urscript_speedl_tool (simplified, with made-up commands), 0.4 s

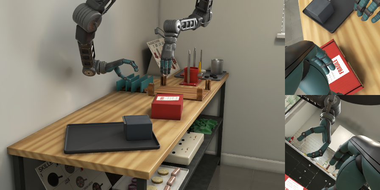R -49 383 1889, 79 59 -15, 59 -81 -3, 50, tips 15 14 124, 21 79 125, 4 79 125, -13 79 122. L 117 364 1953, -2 93 38, 18 -37 91, 50, tips 15 -14 124, 21 -80 126, 4 -79 125, -13 -80 122. Base. Camera 589, 0 25 97, 100 -1 0

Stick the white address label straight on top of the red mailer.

right: speedl(in_tool([-0.034, 0.017, 0.103, 0.10, -0.02, 0.07]), a=5)
right: rq_move(123)
right: set_thumb([0.000, 0.000, 0.000])
right: set_index([0.000, 0.000, 0.000])
right: set_middle([0.000, 0.000, 0.000])
right: set_ring([0.000, 0.000, 0.000])
left: speedl(in_tool([-0.047, -0.040, 0.058, 0.00, 0.01, -0.01]), a=5)
left: rq_move(142)
left: set_thumb([0.001, -0.017, -0.001])
left: set_index([0.000, 0.011, 0.000])
left: set_middle([0.000, 0.011, 0.000])
left: set_ring([0.000, 0.015, 0.000])
set_base([0.000, 0.000, 0.000])
